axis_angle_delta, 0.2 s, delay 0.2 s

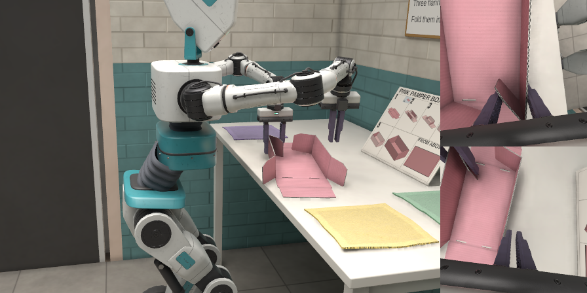R 547 -121 125, 4 19 -98, 99 -15 1, 11. L 400 84 30, 0 0 -100, -100 8 0, 48. Base. Camera -202 -1582 536, 22 94 -27, 97 -22 1

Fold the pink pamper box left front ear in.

right position: 4.4 -3.6 0.2; rotation: -0.81 0.12 0.58 8.2; gripper: 1.7
left position: -1.1 0.0 -0.1; rotation: 0.04 0.09 0.99 4.5; gripper: 4.8
